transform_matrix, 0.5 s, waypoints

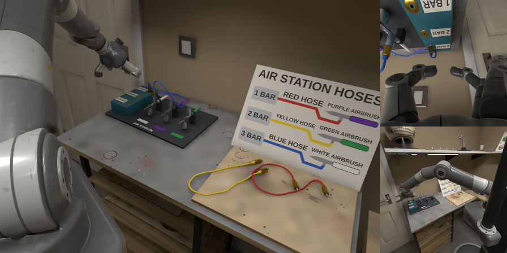R 556 695 1057, 66 20 -73, -21 97 7, 27, tips 0 -26 158, 30 116 165, 0 24 160, -30 122 159. Camera 82 -305 1498, 52 65 -55, 79 -61 3
matrix: -0.724 -0.214 0.656 0.556 -0.107 0.974 0.199 0.695 -0.681 0.074 -0.728 1.057; gripper: 0.027; thumb: 0.000 -0.026 0.158; index: 0.030 0.116 0.165; middle: 0.000 0.024 0.160; ring: -0.030 0.122 0.159

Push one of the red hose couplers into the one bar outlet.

matrix: -0.805 -0.407 0.432 0.568 -0.347 0.913 0.214 0.620 -0.481 0.022 -0.876 1.084; gripper: 0.028; index: 0.030 0.123 0.159; ring: -0.030 0.125 0.156
